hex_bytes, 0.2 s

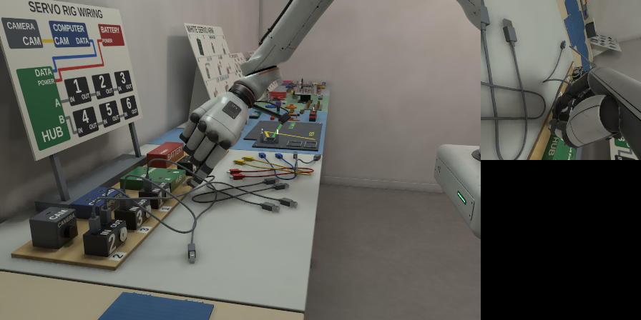R -99 293 898, -57 82 6, -14 -3 -99, 0, tips 28 58 175, 32 89 178, 8 53 98, -14 52 85, -30 52 79. Base. Camera 344, 0 28 96, 100 -1 0

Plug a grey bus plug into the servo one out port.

7FA7C4859888859866FFF800800800800800800800800800800800800800800800800800800
